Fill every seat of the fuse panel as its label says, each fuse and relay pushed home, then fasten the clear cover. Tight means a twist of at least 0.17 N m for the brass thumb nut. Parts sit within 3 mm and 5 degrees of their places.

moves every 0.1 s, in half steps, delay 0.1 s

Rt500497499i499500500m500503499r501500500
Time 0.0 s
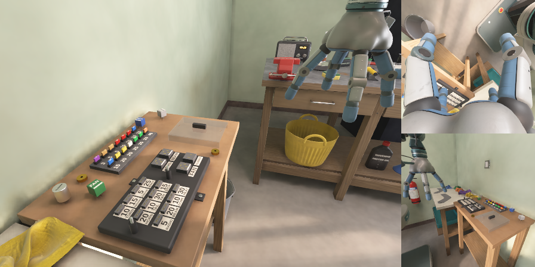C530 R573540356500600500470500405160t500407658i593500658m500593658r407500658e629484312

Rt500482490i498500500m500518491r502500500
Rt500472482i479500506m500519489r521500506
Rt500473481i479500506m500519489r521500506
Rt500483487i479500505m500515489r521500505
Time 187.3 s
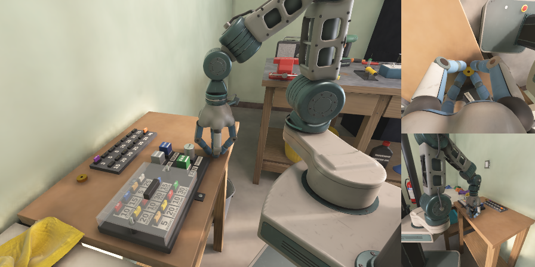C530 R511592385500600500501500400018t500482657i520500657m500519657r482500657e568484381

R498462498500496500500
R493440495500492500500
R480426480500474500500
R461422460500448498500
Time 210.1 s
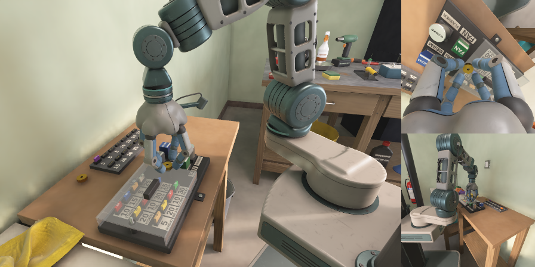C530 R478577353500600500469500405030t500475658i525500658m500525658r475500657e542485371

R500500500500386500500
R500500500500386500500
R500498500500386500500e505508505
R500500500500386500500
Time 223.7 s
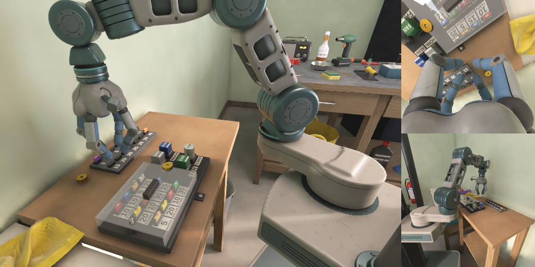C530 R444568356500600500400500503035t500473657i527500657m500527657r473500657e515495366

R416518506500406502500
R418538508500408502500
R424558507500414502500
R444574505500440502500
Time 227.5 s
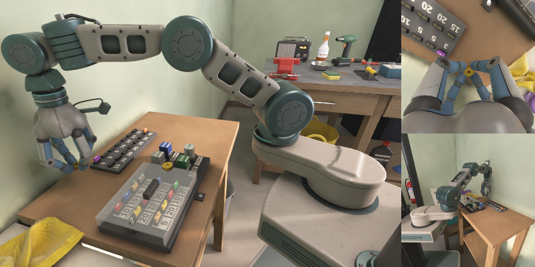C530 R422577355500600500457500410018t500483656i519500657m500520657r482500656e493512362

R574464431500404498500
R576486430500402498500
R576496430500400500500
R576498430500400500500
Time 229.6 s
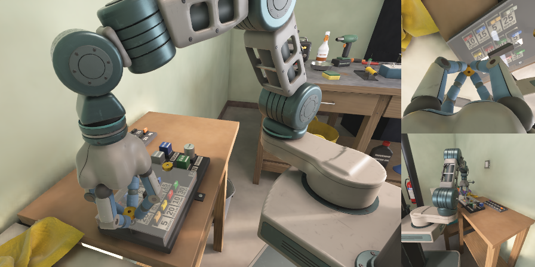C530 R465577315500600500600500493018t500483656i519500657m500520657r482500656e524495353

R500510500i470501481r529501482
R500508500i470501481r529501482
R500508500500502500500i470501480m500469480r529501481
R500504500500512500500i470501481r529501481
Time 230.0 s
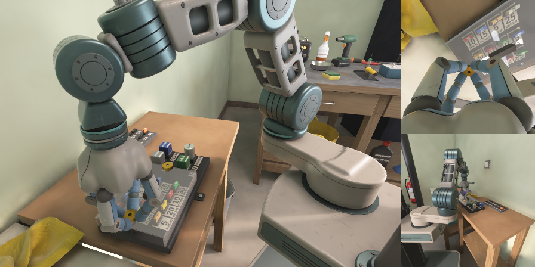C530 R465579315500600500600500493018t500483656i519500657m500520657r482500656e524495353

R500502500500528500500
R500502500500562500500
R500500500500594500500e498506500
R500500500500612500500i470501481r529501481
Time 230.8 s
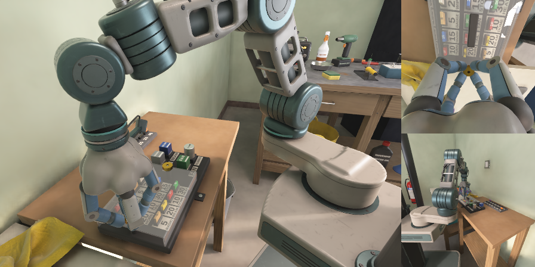C530 R465579315500600500543500410018t500483656i519500657m500520656r482500656e524495353

R498502498500616500500i470501481r529501481e496506498
R498502498500616500500i470501481m500470481r529501482
R498502496500614500500i470501480r529501481
R498502496500614500500i470501481r529501481
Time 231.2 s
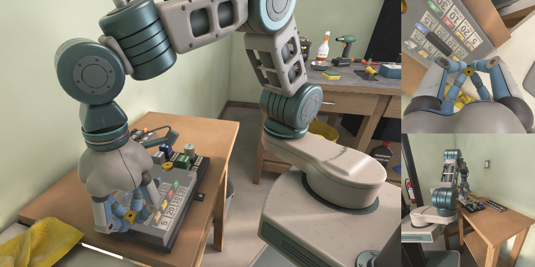C530 R465579315500600500462500407018t500483656i519500657m500520656r482500656e524496353

R496502497500616500500i470501480r529501481
R496502497500616502500i470501481r529501482
R496502498500616502500i470501481r529501482e500506502
R496502498498616502500i470501481r529501481
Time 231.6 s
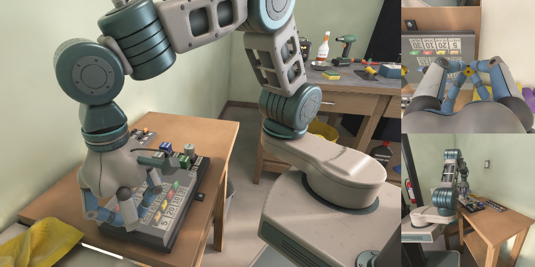C530 R466579315500600501406501466018t500482657i519500656m500519656r482500656e524495352

R496502498498616500500
R494502499500616500500
R494502499500616500500
R494502499500616502500
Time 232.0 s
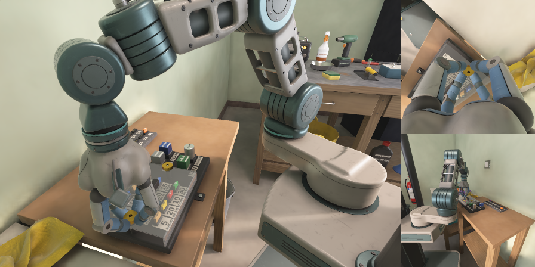C530 R466579315501600500411500546018t500482657i519500656m500519656r482500657e524496353

R494502501500616502500
R494502501500618502500
R494502503500618502500e500506504
R494502503500616502500
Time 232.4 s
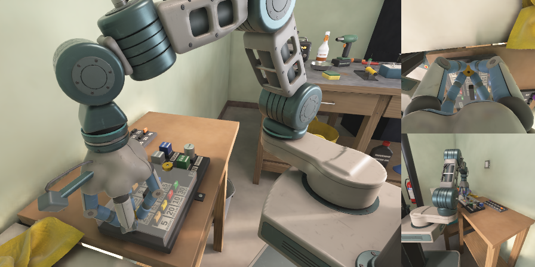C530 R466579315500600500475500597018t500483656i519500656m500520656r482500657e524495352

R496502502500612502500
R496502502500598500500
R496502502500576500500
R496502502500542500500
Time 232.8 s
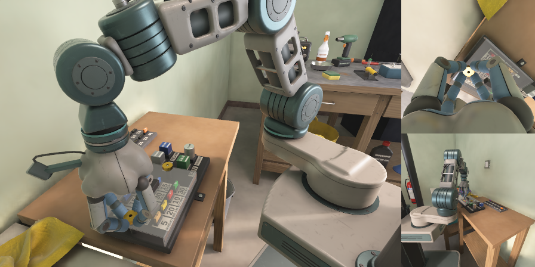C530 R465579315500600500551500586018t500483656i519500656m500520656r482500657e524496353

hold
hold
R496502502500500500500
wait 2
R498502502500496502500t500510496i484501492m500484492r516501492
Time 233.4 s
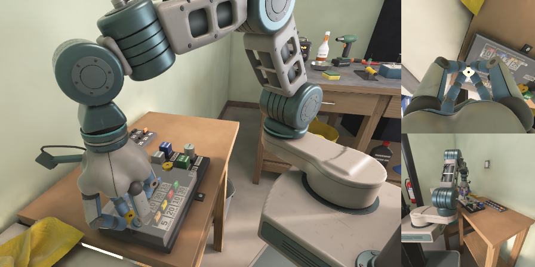C530 R465580315501600500566500575018t500483656i519500656m500520656r482500657e523496353

R500502502500492502500t500499500i501500500m500499500r501500500
R500500502500482500500t500498500i502500500m500502500r498500500
R500498502500468498500t500496500i504500500m500504500r496500500
R500500502500432500500
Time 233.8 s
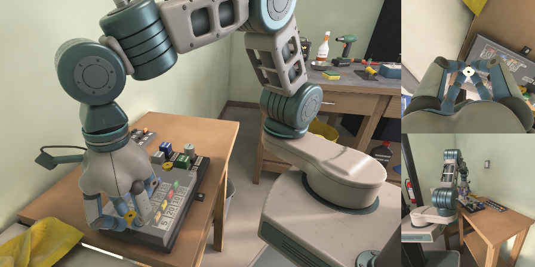C530 R465579315500600500562500579022t500481657i521500657m500521657r480500657e524496353

R500500502500398500500i501500500
R500500500500380500500m500499500
R500500500500378500500t500498500i501500500m500499500r499500500
R500500500500376500500m500500501r498500500e500506502
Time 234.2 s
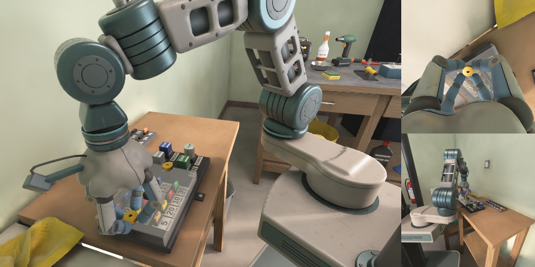C530 R465579315500600500502500600027t500478657i523500657m500524657r477500657e524495353

R500498500500376500500t500498500
R500500500500376500500m500501500
R500500500500378500500i501500500m500501500
R500500500500378500500i501500501
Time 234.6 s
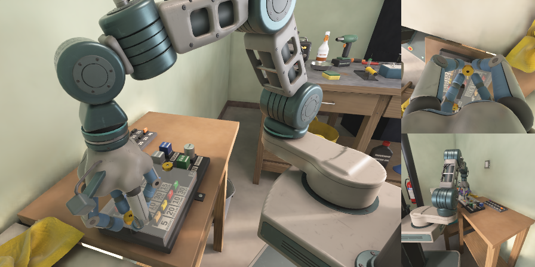C530 R465579315500600500424500565029t500476657i524500657m500524657r476500657e524496353

R500500500500378500500
R500500500500376500500
R500500500500376500500
R500500500500378500500e498506500
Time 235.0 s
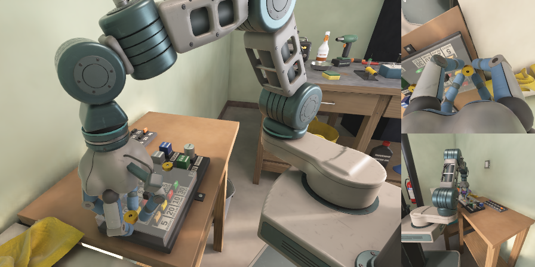C530 R465579315500600500402500482030t500476657i525500658m500525657r475500657e524495353

R500500500502378500500
R502500502502376500500
R502498500500376500500
R500500500500378500500
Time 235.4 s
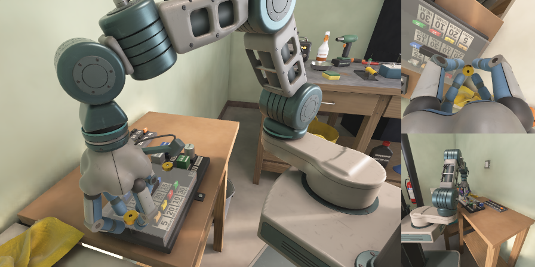C530 R465579315500600500452500412030t500476657i525500658m500525657r475500657e524496353

R500500500500378500500
R500500500500376500500
R500500500500376500500
R500500500500378500500e500506500
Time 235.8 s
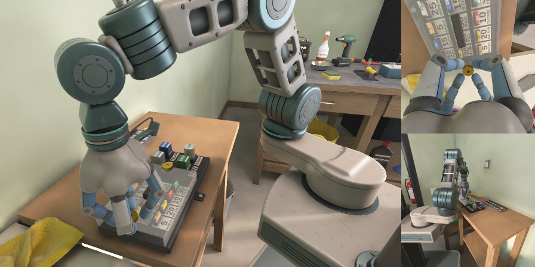C530 R465579315500600500538500408030t500476657i525500658m500525657r475500657e524495353

R500500500500378500500
R500498500500376500500
R500498500500380500500
R500500500500398500500
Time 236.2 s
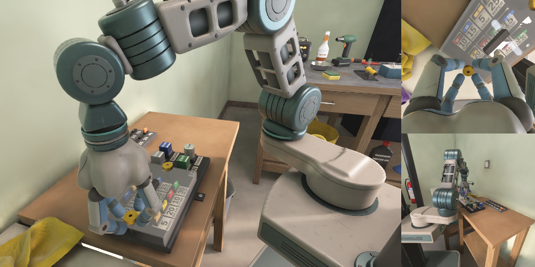C530 R465579315500600500596500471030t500476657i525500658m500525657r475500657e524496353

R500500500500422500500
R500500500500456500500
R502500500500484500500
hold
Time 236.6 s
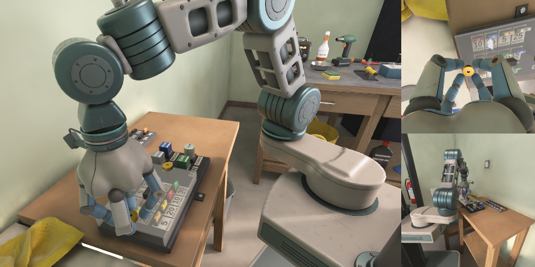C530 R465579315501600500596499528030t500476657i525500658m500525657r475500657e524496353

hold
hold
Rt500504500i494500499m500495500r504500500
R498498500500504500500
R498498500500520500500i495500500
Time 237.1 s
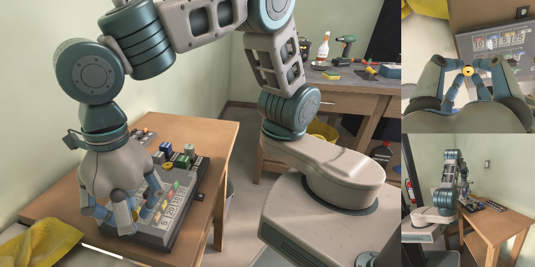C530 R466579315500600500596499529029t500476657i524500658m500524657r476500657e524495353

R500500500500542502500t500504500i496500500m500495500r504500500
R500500500500574502500t500504500i501500500m500500499r504500500
R500500500500604500500t500499500i499500499m500498499r501500500
R500502500500618500500t500509496i483500492m500483492r515500493e498506502
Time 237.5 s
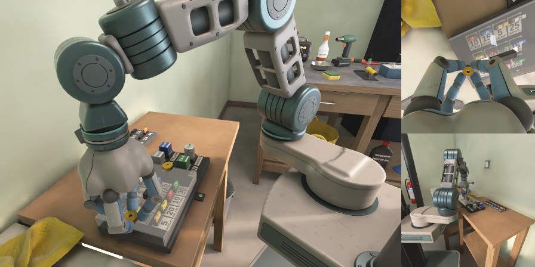C530 R465579315500600500600500499022t500480658i521500658m500521658r479500658e524495353

R500502500500622500500t500518489i468500481m500469481r528500482
R500500500500624500500t500525484i460500472m500460472r537500473
R500500500500622500500
R500498500500622500500
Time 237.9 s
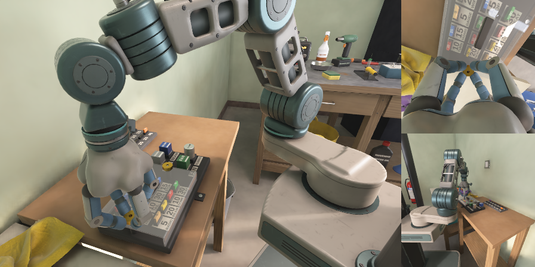C530 R465579315500600500564500423018t500482656i519500657m500519657r482500656e524496353

R500498500500622500500t500523486m500462473
R500498498500622500500
R500498498500622500500e500504502
R500498498500622500500
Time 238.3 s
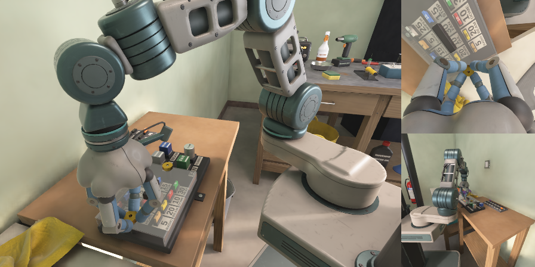C530 R465579315500600500482500402018t500482656i518500657m500519657r482500656e524495353

R500498498500622500500
R498498498500624500500
R498498500500624500500
R498498500500622500500e500504502
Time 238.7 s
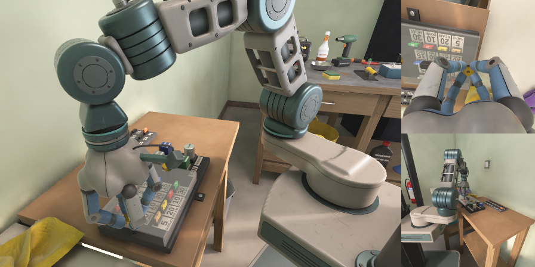C530 R466579315500600500412500452018t500482656i518500657m500519657r482500656e524495353

R498498500500622500500
R498498500500622500500
R498500500502622500500
R498500500502622500500
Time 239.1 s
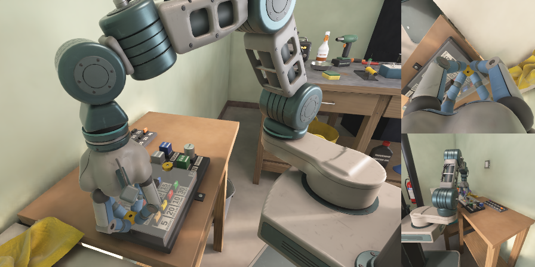C530 R466579315500600500407500537018t500482656i518500657m500519657r482500656e524496353

R498498500500624500500
R498498500500624502500e502504504
R498500500500622502500
R498500502500622500500
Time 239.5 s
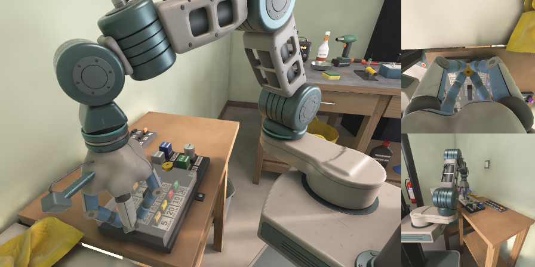C530 R465580315500600500470500595018t500482656i518500657m500519657r482500656e524496353

R498500502500620500500
R500498502500602500500
R500498502500578500500
R500500502500544500500
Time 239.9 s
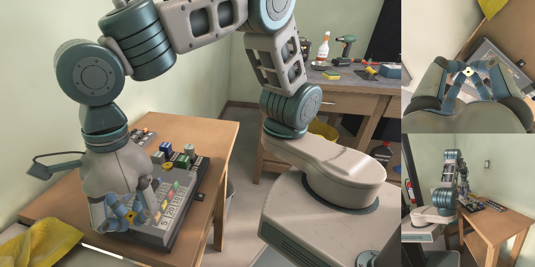C530 R465580315500600500550500587018t500482656i518500657m500519657r482500656e524495353

R500498502500518500500
hold
hold
R500498500500496500500t500517490i470500481m501470481r528500482
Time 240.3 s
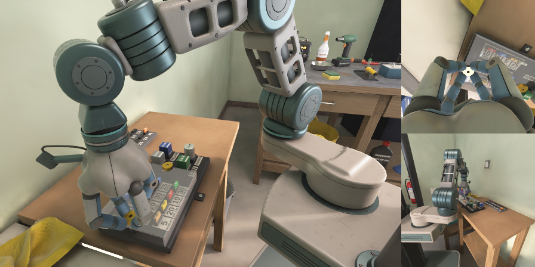C530 R465580315500600500566500575018t500482656i518500657m500519657r482500656e524495353

R500498500500492500500t500506497i489500495m500489495r510500495
R500498502500482500500t500499500i501500500m500501500r499500500
R500500500498468500500t500497500i503500500m500503500r497500500
R500500500498432500500t500497500i503500500m500503500r497500500
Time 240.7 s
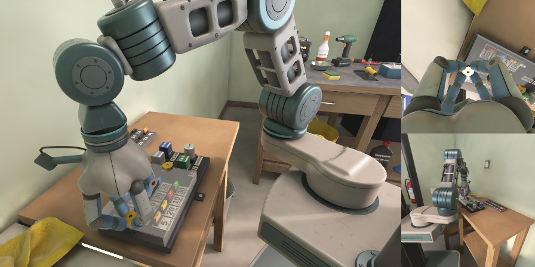C530 R465579315500600501561499579020t500481656i519500657m500520657r480500657e524495352

R500500502500398500500
R500500500500380500500e500506502
R500500500500378500500
R502500500500378500500i502500500m500501500
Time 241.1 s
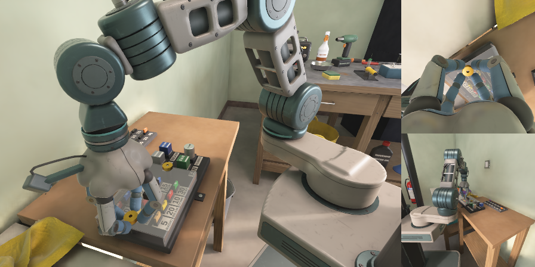C530 R465579315500600500502500600026t500478656i522500657m500523657r477500657e524496353

R500500498500376500500
R500500500500376500500r499500500
R500500502500376500500t500498501i501500500m500501500
R500500500500378500500i501500500m500501500r498500500
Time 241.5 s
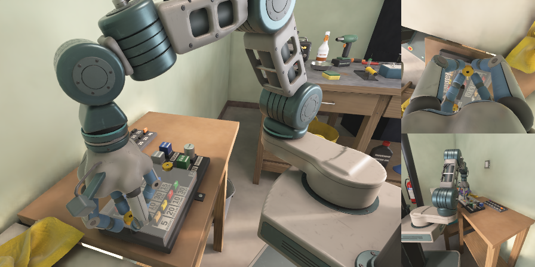C530 R465580315500600500424500565027t500478656i524500657m500524657r477500657e524495353

R500500500500378500500t500498501
R500500500500378500500m500501500e500506502
R500498500500376500500t500499500
R500500500500376500500
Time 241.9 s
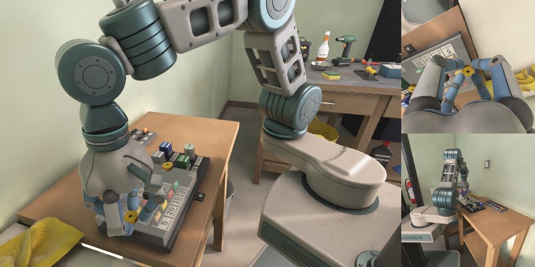C530 R465580315500600500402500482030t500476657i525500657m500525657r475500657e524495353

R500500500500378500500
R500500500502378500500
R500498500502376500500
R500500500500376500500
